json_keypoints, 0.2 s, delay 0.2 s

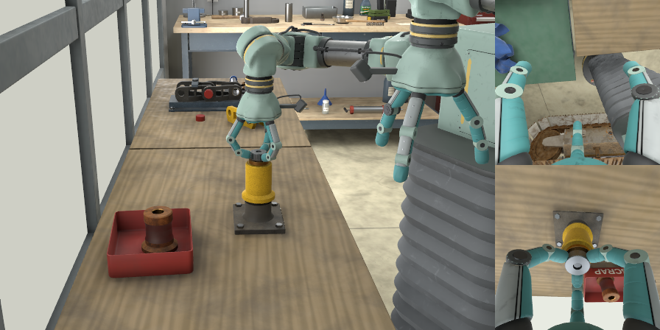R 394 -361 1001, 0 0 -100, 79 61 0, 31, tips 0 -23 132, 20 12 132, -21 12 132. L 421 152 1173, 0 0 -100, 0 -100 0, 142, tips 0 82 147, 71 -41 147, -71 -41 147. Base. Camera 1002 746 1448, -44 -83 -34, -89 46 0
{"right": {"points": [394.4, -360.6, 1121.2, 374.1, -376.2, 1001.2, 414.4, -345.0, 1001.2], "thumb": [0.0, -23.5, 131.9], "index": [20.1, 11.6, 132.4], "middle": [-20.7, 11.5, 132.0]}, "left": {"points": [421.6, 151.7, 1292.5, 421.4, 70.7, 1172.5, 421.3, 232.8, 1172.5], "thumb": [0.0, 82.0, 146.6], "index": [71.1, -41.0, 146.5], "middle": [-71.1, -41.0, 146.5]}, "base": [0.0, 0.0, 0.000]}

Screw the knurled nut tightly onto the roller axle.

{"right": {"points": [394.4, -360.7, 1121.2, 392.2, -390.2, 1001.3, 396.1, -331.4, 1001.2], "thumb": [0.0, -28.0, 131.1], "index": [23.7, 13.6, 131.7], "middle": [-23.7, 13.2, 131.4]}, "left": {"points": [421.3, 151.5, 1292.7, 421.2, 70.4, 1172.7, 421.1, 232.5, 1172.6]}, "base": [0.1, 0.0, 0.000]}
